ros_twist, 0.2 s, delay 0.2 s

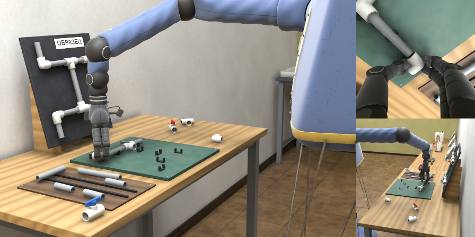R 825 -75 32, 0 3 -100, -50 87 3, 27, tips 0 -25 176, 15 24 178, -15 24 177. Base. Camera 130 1412 514, 26 -94 -22, -96 -26 -1

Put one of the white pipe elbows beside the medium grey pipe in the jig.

twist: {linear: {x: -0.002, y: -0.023, z: -0.001}, angular: {x: 0.00, y: 0.00, z: 0.00}}
gripper: {position: 0.012}
thumb: {thumb_x: 0.000, thumb_y: 0.000, thumb_z: 0.000}
index: {index_x: 0.000, index_y: 0.000, index_z: 0.000}
middle: {middle_x: 0.000, middle_y: 0.000, middle_z: 0.000}
cmd_vel: {linear: {x: 0.000, y: 0.000}, angular: {z: 0.00}}
